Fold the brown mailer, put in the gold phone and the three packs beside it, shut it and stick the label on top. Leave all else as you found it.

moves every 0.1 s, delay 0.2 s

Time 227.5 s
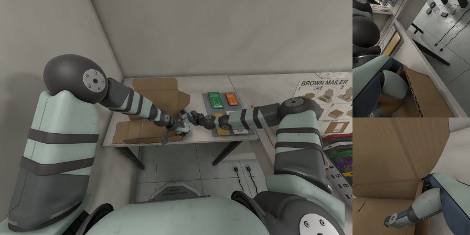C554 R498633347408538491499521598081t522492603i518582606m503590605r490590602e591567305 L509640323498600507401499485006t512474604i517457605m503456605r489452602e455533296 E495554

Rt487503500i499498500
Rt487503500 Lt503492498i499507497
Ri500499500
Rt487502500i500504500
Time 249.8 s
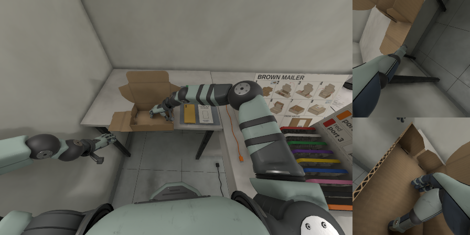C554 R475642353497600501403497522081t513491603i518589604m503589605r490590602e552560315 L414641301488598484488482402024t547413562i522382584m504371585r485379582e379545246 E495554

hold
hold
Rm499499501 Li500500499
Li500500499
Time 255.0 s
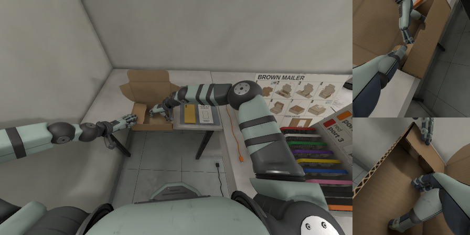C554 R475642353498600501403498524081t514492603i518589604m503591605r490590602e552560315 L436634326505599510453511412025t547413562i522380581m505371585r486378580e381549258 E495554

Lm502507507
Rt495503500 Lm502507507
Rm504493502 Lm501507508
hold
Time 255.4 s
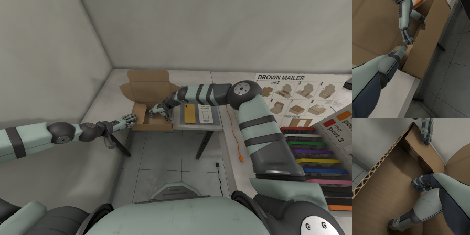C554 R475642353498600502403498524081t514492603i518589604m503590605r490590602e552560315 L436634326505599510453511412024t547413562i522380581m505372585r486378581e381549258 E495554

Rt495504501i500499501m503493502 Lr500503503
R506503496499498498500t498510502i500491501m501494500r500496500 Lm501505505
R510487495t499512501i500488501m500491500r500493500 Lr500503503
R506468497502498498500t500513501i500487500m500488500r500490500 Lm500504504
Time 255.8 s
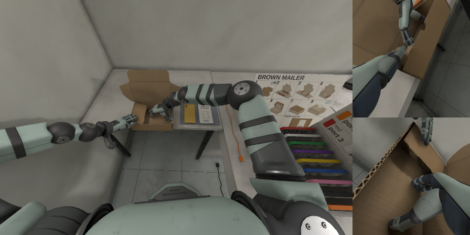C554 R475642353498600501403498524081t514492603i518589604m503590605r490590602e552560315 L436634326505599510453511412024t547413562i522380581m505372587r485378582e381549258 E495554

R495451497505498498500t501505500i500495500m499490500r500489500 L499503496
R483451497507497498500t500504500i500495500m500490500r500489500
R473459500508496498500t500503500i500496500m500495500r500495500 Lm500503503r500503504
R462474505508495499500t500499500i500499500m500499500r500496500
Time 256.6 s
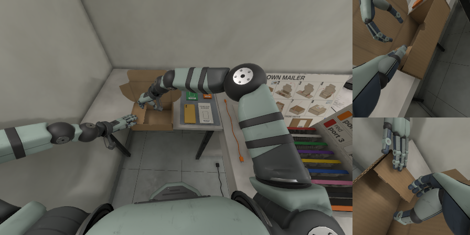C554 R460619354502599516401500514052t513508605i518571605m504574605r490572602e540546309 L436634325505599510453511413024t547413562i522380581m504372587r485378582e381548257 E495554

R472519504505495500500t500499500i500499500 Lm500502502
R486524502t500502500i500496500m500497500r499496500 Lm500505505r500503504
R496524501t500505500m500495500r499495500
R499522500i500495500m500495500r500495500 Lm499502502
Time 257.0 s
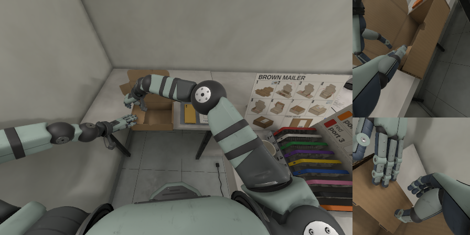C554 R443624357502597525400501504048t513510604i518570605m504571605r490572602e522555306 L437634325505599510453511413024t547413562i522380581m504371587r485378581e382548257 E495554

R499522499t500504500i500495500m500495500r500495500 Lm499502501r500505505
R499524499t500499500i500495500m500495500r500495500 Lm500498497
R499524500i500495500m500495500r500495500 Lm500497497
R499517499i500495500m500495500r500495500 L499501498m500497497r500504504
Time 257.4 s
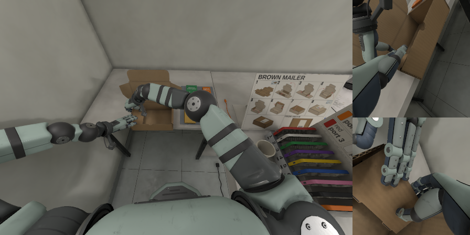C554 R441633358501597526400500504038t512514604i517563605m504566605r489566602e518562305 L437634325505599510453511413023t547413562i522380581m503375589r485377581e381548257 E495554

R499508499i500495500m500495500r500495500 L499498498
Rt501501500i500495500m500495500r500495500 L499496498m500499499
R500501498i500495500m500495500r500495500 L499495498
R500501498i500499500m500495500r500495500 L500495498
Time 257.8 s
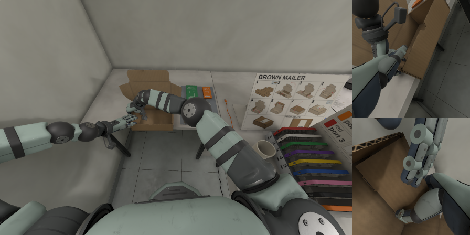C554 R440640358501597526400500504035t511511604i517557605m504560605r489560602e516568304 L437633325505599509453510412024t547413562i522380581m504372586r485379582e382548257 E495554

R500501499i500501500m500495500r500495500
R500501499m500495500r500497500 Lr500498498
Rt502510499i500495499m500499499 Lr500497497
R501501499t503523496i500487496m500497498r500497499
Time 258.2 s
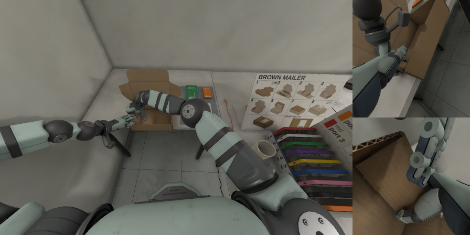C554 R439640358501597526400500504032t511510604i517555605m504554605r489554602e516568304 L436632325504600508453509412025t547413562i522380581m504371585r485381585e382547256 E495554

Rt504533492i499482494m500494497r501496499
Rt503529491i499485494m500493497r501494498
Rt503529490i499483493m500490496
Ri500482493
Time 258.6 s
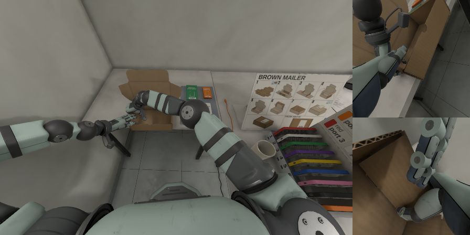C554 R439640358501597526400500504022t512517604i518551605m504552604r489553602e515569304 L436632325504600508453509412025t547413562i522380581m504371585r485379582e382547256 E495554

Rt503527491i500482493m501490497r500495498
Ri499482493m501490497r500496499
Rt502519493i499484493r500499500
Rt502520493i498483493m500492498
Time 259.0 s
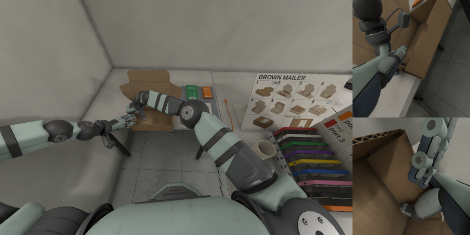C554 R439641357501597526400500504004t513529602i518544603m504546602r490548601e515569304 L436632325504600508453509412025t547413562i522380581m504371585r485379582e382547256 E495554

Rt501523491i497483492m500492497r500499500
hold
Rt502525489i498481491m500491496
hold
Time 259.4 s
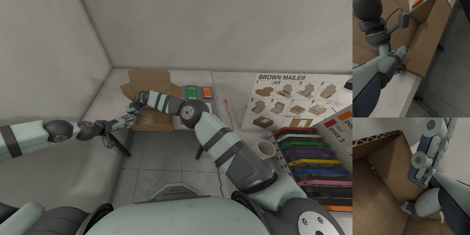C554 R439640357501597526400500504004t512527603i517543604m504544604r490547601e515569304 L436632325504600508453509412025t547413562i522380581m504371585r485379582e382547256 E495554

hold
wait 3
Ri498483491m502491495 L502498498
hold
hold
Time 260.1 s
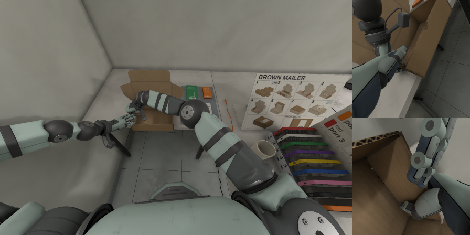C554 R439640358501597526400500504004t512526603i518542605m502543604r490546600e515569304 L436632325504600508453509412025t547413562i522380581m504371585r485379582e382546256 E495554

L499500500500502499500
Rt501521492i499486494m501492496 L491502505503512497500
Rt500517494i499488495m501493496r500501501 L482504511507523495500
Rt500514496i499490496 L480508514508526494500
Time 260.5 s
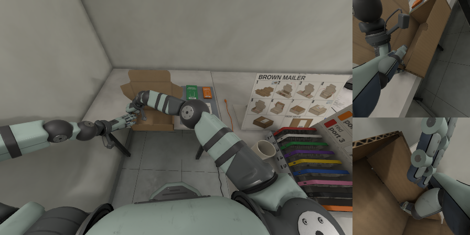C554 R439640358501597526400500504004t512527603i517542605m503543604r490546600e515569304 L436631324505600508452509413025t547413562i522380581m504371585r485379582e382547256 E495554

Rt500513496i500491496m500494497 L483511513507523495500
Rt500512496 L492513508504514497500
Rt500512497m500496498 L499513502
Rt500511497i500493497 L501509499
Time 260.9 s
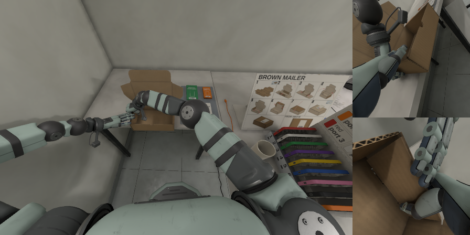C554 R439640358501597526400500504005t511525604i516542605m504543604r490547601e516569304 L429635330516598514427521435025t547413562i522380581m504371585r485379582e380553255 E495554

Rt500510498
hold
Ri499494498 Lm499504505r502502502
Lm499505506
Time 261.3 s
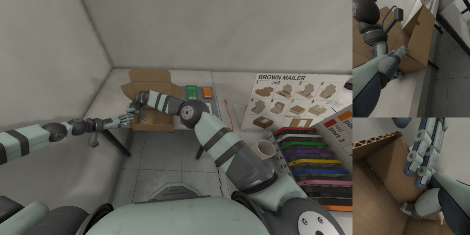C554 R439640358501597526400500504005t512525604i518542605m504543604r490547601e515569304 L429638331519597516425525439027t547413562i522379581m504368581r484377580e380555257 E495554

Lm498505506
Lm498506507r502502503
Rt501519493i498488494m500493496r500499500 L497494498i500501502m498506507
Rt502528488i498484491m500490494r500498499 L493480498m498507508r503502503
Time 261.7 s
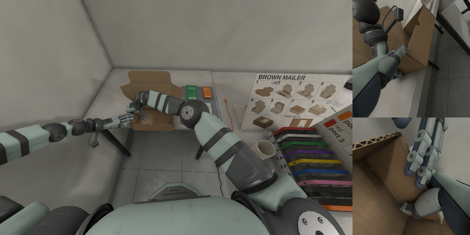C554 R439640358501597526400500504005t512525604i518542605m504543604r490547601e515569304 L429638331519597517425525439026t547413562i523379581m505368582r484377580e380556257 E495554

Ri498484491 L493470499493495501500i500501501m498507507
Rt503528488i498482491m500489494r500498499 L498467500487490500500i500499499m498504504r500500499
R504499501501495500500 L503468503482485499500m500498498r497500499
R507499504501490500500 L507470504478483498500i500500499m501496496r498499498
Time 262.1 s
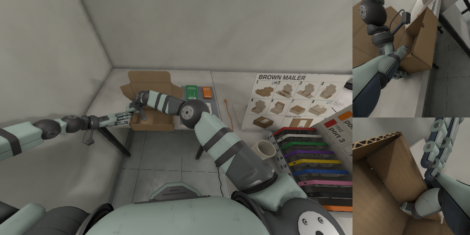C554 R439640358501597526400500504004t512526604i517541605m506542604r490545601e515569304 L426631331518598513426522436023t547413562i522380582m503375589r488380584e379552253 E495554

R508500505500489500500 L509471506477482498500m501496496
R506500503500493500500 L509472508478482498500
L507479506484487499500
L504490502r500499500
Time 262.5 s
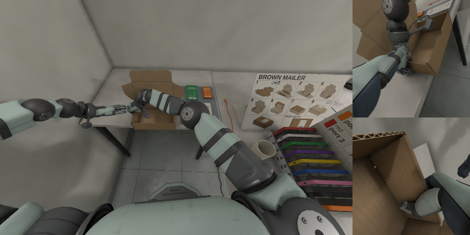C554 R441640359498597526400500493003t512526604i518542605m503541604r490544600e515571304 L428619332520597488444501417024t547413562i522380582m503372587r485379582e384541257 E495554

hold
L500500499500500500500
Lr500500499
Lr500501500 B504500500
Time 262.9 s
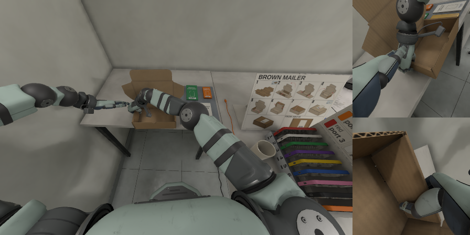C554 R441640360498597526400500491003t512525604i518542605m503541604r490544600e515572304 L430613333523594476454489412024t547413562i522380581m503372586r485378581e388537261 E495554

B514501501
Rt501529488m502489494 B526501503
B536502504
B544502505
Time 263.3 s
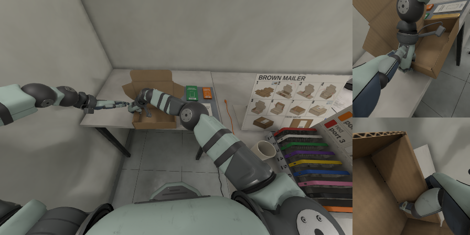C554 R441640360498597526400500491003t513525604i518542605m503541604r490544600e515572305 L430613334523594477454490412024t547413562i522380581m503372586r485379582e388537262 E495554

L501499500 B548503505
B547503505
B543502504
B536502504
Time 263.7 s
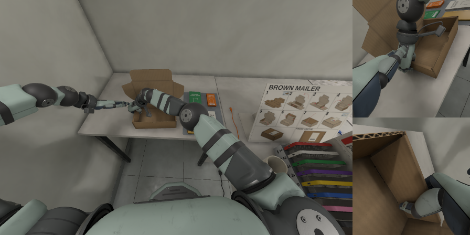C554 R441640360498597526400500491003t512525604i518541605m503541604r490544600e515572304 L430614334523594476454489412024t547413562i522380581m503372586r485379582e388537261 E495554

B526501503
B514501501
hold
Rt501529487m501489492
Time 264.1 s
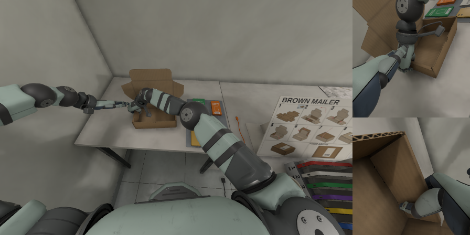C554 R441640359498597526400500491003t512525604i518541605m503541604r490544600e515571303 L430614333523594476454489412024t547413562i522380581m503372586r485379582e388537259 E495554

hold
hold
hold
hold
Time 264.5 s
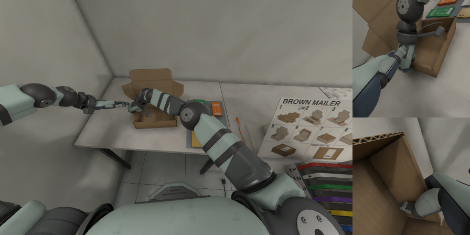C554 R441640360498597526400500491003t512525604i518541605m504541604r490544600e515572304 L430613333523594476454490412024t547413562i522380581m503372586r485379582e388537261 E495554

hold
R503499499
R513499502500499500500
R523499505500498500500
R527499506500497500500
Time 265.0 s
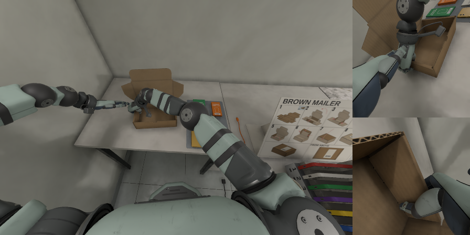C554 R441640360498597526400500491003t512525604i518541605m504541604r490544600e515572304 L430613333523594476454489412024t547413562i522380581m503372586r485379582e388537261 E495554

R522499504500497501500t500522492i498487494m500491494
R513499502t500508498i499496498m500497498
Rt501500500i499500500m501500500
Rt501500500i499501500m501500500r500501500
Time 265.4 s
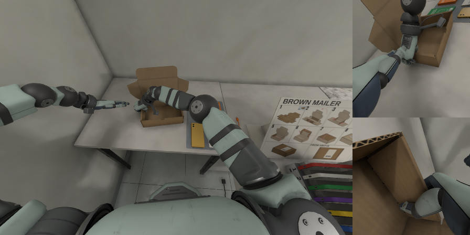C554 R450640362497597526401500488004t512525604i518541605m504542604r490544600e523568308 L430613333523594476454489412024t547413562i522380581m503372586r485379582e388537260 E495554

Rt500500499i500501500m500501500r500502500
Rt500500499i500501500
Rt500498500i500503500m500503500r500504500
Rt500495500i500512500m500509500r500507501
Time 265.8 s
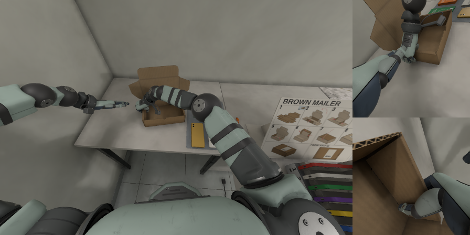C554 R451640362496597526401500487008t512523605i518543605m504543604r490545600e524568308 L430613333523594476454489412024t547413562i522380581m503372586r485379582e388537261 E495554

Rt500496500i500512500m500510500r500507501
Rt501499500i500508500m499507501r500505501
R501496499t501502500i500503500m499504501r500503501
R501484499t500499500i500504500m499505501r500506501
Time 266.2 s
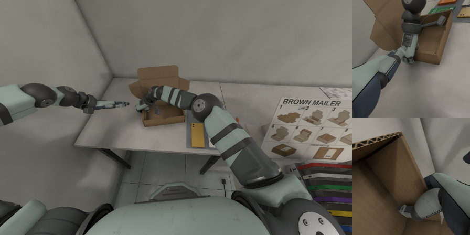C554 R451640362496597526401500487020t512519604i518552605m504551604r490552601e524568308 L430613333523594476454489412024t547413562i522380581m503372586r485379582e388537260 E495554

R502469498t500495500i500507500m500508500r500508501
R505457498t500491500i500510500m500510500r500510500
R509454496499500500500t500491500i500510500m500510500r500510500
R523464494495504500500t500494500
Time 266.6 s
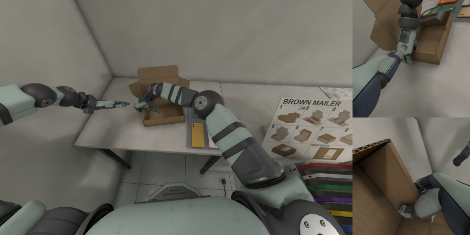C554 R451634362496597526401500487027t512518604i518558605m503558605r490558602e526563308 L430613333523594476454489412024t547413562i522380581m503372586r485379582e388537260 E495554

R538478491490507499500t500498500
R547489489488509500500
R549493488488509500500t500501500e544487504
R549495488488508500500e543491502
